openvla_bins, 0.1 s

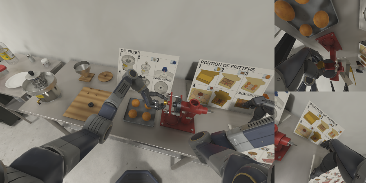R 476 104 506, 0 64 76, 42 -69 58, 96, tips 15 -12 123, 21 106 124, 4 106 125, -13 107 122, -28 104 102. L 151 58 652, 97 19 -16, 11 -91 -41, 21, tips 15 -29 124, 24 -64 125, 6 -66 125, -10 -40 63, -21 -39 57. Base. Head 0 50. Camera 1526, 0 -64 -77

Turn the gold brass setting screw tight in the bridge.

128 128 128 128 128 128 255 128 128 128 128 128 128 128 128 128 128 128 128 128 128 128 128 128 128 160 134 123 16 128 125 126 128 130 127 128 129 127 128 128 128 128 128 127 128 128 128 128 128
